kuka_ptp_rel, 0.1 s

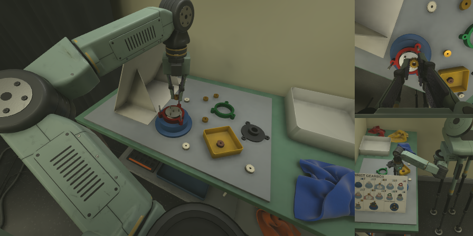R joints -78 115 72 101 62 101 -47, 648 164 149, 1 1 -100, 31 -95 0, 16. Torso joints 576. Base. Head 18 45. Camera 233 25 459, 67 22 -71, 31 -95 0

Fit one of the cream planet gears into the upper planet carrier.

PTP_REL {A1 -1.20, A2 -0.99, A3 -0.57, A4 1.82, A5 0.40, A6 -0.01, A7 -1.61}
GRIP(12.1)
